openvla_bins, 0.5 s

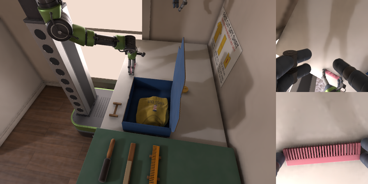R -35 -173 1082, 2 65 76, -15 75 -64, 107, tips 0 -62 147, 12 62 148, -12 62 148. L 244 -519 956, -13 64 76, 34 74 -57, 30, tips 0 24 146, 12 -23 147, -12 -22 146. Base. Camera 730, -2 -65 -76

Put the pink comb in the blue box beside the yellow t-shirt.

128 128 128 128 128 128 181 128 144 130 128 116 130 128 114 130 128 128 128 128 128 128 60 128 128 128 128 128 128 128 128 128 128 128 128
